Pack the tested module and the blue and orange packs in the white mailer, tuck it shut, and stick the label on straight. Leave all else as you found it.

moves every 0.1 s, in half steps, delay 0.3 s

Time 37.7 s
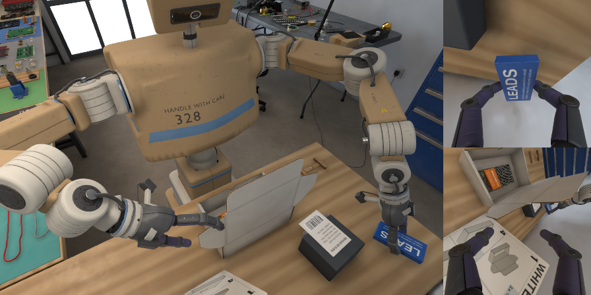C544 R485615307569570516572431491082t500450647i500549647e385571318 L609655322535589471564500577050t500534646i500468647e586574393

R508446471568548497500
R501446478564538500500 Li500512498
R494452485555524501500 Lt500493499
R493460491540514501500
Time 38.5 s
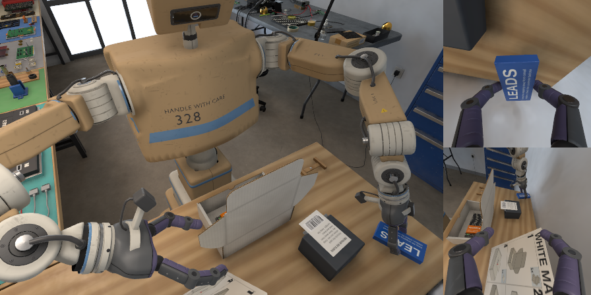C544 R489595294580554525542479411082t500450647i500549647e392570315 L609655322535589471564500577050t500535646i500468647e586574393

hold
hold
Lt500493499i500510498
R502498504
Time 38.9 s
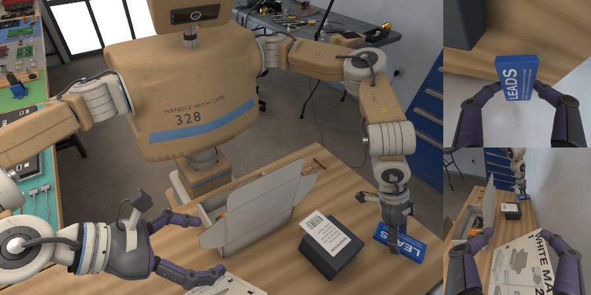C544 R488594294580554526541482411082t500450647i500549647e392569315 L609655322535589471564500577050t500535646i500468647e586574393

L501498504
R503498506
hold
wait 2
Rt500512500i500489500
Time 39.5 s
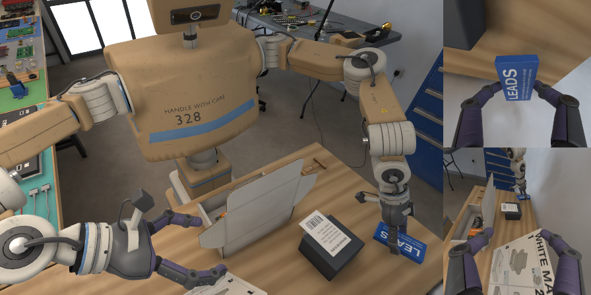C544 R489594294580554526541482411082t500450647i500549647e392569315 L609655322535589471564500577050t500535646i500468647e586574393

Ri500488500
Ri500488500
Rt500508500i500488500
Rt500511500i500488500
Rt500512500i500488500
Rt500504499i500494499
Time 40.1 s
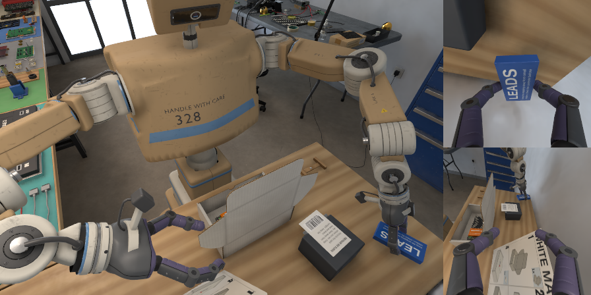C544 R489594294580554526541482411061t500461647i500539647e392569315 L609655322535589471564500577050t500535646i500468647e586574393

Rt500515495i500478493
Rt500506498i500493498 B499500500
Rt500516495i500481493 B491500500
R499496506t500496502i500508503 L501496506 B476500500
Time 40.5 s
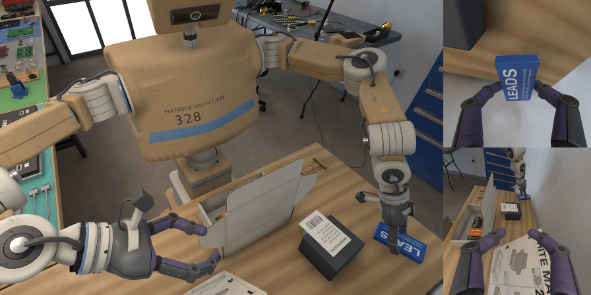C544 R489594294580554526541482411037t500473646i500526647e392569315 L609655322535589471564500577050t500535646i500468647e586574393

B462500500
B453500500
B450500499
B455501499
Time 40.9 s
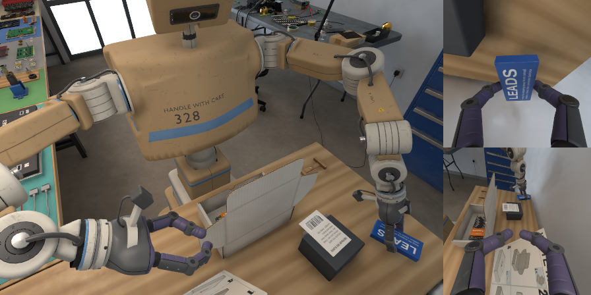C544 R488595295580554526541482411010t500485643i500512642e390570320 L608656323535589471564500577050t500535646i500468647e584574398

B466501500
B481500500
hold
hold
